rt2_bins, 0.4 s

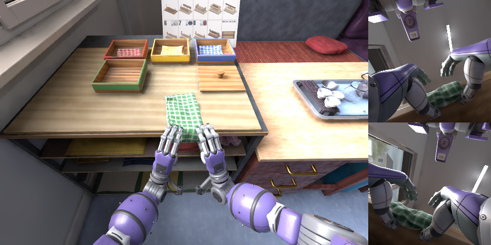R 508 -49 5, 88 39 27, -29 -1 96, 70, tips 15 4 125, 21 89 126, 4 89 126, -13 90 122. L 507 18 1, 89 -36 27, 29 0 -96, 69, tips 15 -5 125, 21 -89 126, 4 -89 125, -13 -90 121. Base. Head 0 50. Camera 196 0 436, 64 0 -77, 0 -100 0

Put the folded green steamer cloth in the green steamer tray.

0 121 127 127 128 130 128 105 128 132 128 128 125 128 128 126 127 128 125 128 121 128 127 128 131 128 94 128 122 128 128 132 128 128 131 128 128 133 128 128 128 128 128 128
